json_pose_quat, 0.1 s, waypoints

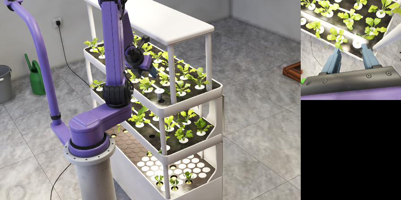R 381 286 134, 52 36 -78, 58 -81 1, 52. Camera -352 -1125 898, 40 77 -49, 86 -50 -8
{"arm": {"position": [0.381, 0.286, 0.134], "rotation": [0.097, -0.897, -0.289, -0.321], "gripper": 0.052}}

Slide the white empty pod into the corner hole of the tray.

{"arm": {"position": [0.389, 0.280, 0.105], "rotation": [0.067, -0.920, -0.191, -0.335]}}
